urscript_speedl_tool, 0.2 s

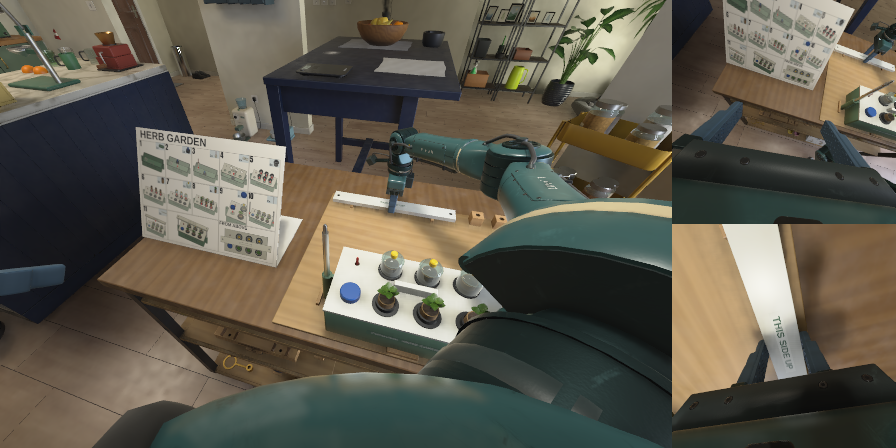R 178 502 620, 1 100 0, 27 0 96, 44. L -352 214 159, 13 70 70, 99 -1 -17, 110. Base. Head -35 44. Camera 533, 0 69 72, 100 0 0

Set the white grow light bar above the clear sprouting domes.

speedl(in_tool([-0.006, -0.020, -0.065, 0.00, 0.00, 0.00]), a=5) # right
rq_move(186) # right
speedl(in_tool([0.000, 0.000, 0.000, 0.00, 0.00, 0.00]), a=5) # left
rq_move(0) # left
set_base([0.000, 0.000, 0.00])
set_head([0.00, 0.00])
